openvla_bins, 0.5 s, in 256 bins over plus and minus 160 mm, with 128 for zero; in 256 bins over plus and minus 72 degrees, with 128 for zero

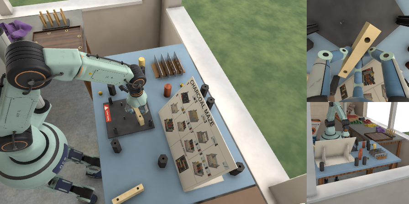R -76 39 961, -1 54 84, 91 -35 24, 21, tips 0 -23 147, 14 8 144, -14 9 144. Base. Camera 932, 1 -55 -84

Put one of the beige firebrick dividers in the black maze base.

126 124 142 128 135 140 11 128 129 128 129 128 128 127 128 128 128 128 128
